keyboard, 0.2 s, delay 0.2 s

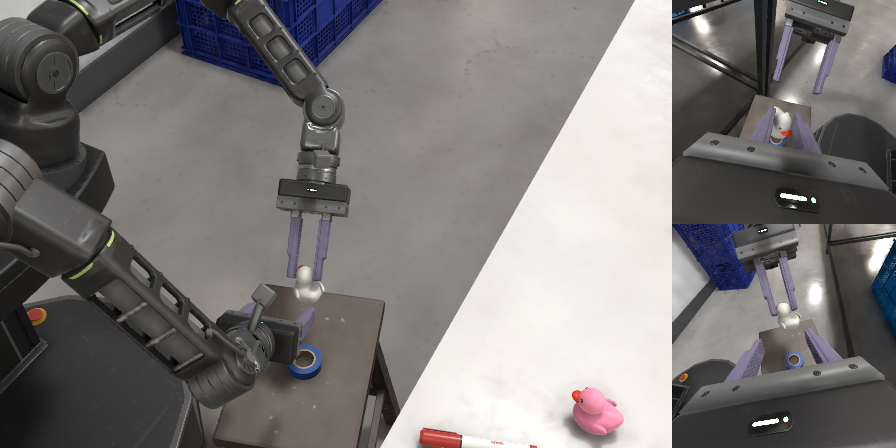R -97 943 730, 21 57 80, 97 -2 -25, 70. L -67 945 811, -13 63 -76, -98 1 18, 30. Camera 1623, -1 72 70, 100 2 0

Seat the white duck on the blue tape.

R> w1 L> a4 f2 s1 x29
